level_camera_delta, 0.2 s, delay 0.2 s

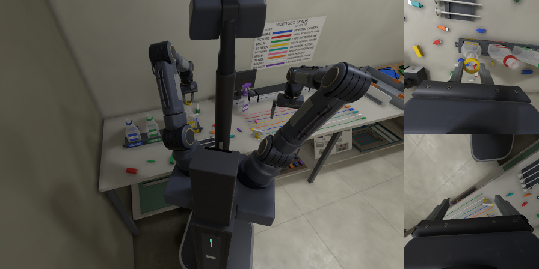R 385 651 798, 0 100 0, -97 0 24, 110. L -106 727 1066, -1 100 0, -96 -1 -29, 37. Base. Camera 970, -2 69 73, 100 3 0

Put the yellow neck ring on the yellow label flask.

R500500500500500500500 L499504499500500499491
